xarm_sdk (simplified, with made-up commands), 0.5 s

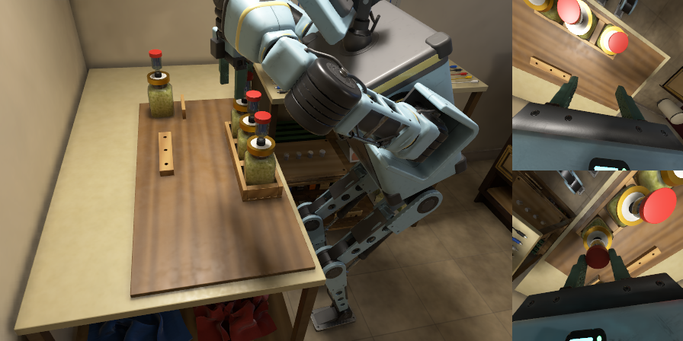R 375 -158 257, 0 1 -100, 51 86 1, 40. L 457 57 331, 0 0 -100, -27 96 0, 70. Base. Camera 595 833 735, -20 -74 -64, -97 22 5
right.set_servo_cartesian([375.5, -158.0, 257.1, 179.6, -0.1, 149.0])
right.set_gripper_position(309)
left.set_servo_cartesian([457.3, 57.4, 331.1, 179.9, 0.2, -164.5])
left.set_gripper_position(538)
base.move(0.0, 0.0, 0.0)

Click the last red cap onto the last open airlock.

right.set_servo_cartesian([375.6, -158.2, 247.6, 179.6, -0.1, 149.0])
right.set_gripper_position(210)
left.set_servo_cartesian([457.6, 57.2, 331.1, 179.9, 0.2, -164.5])
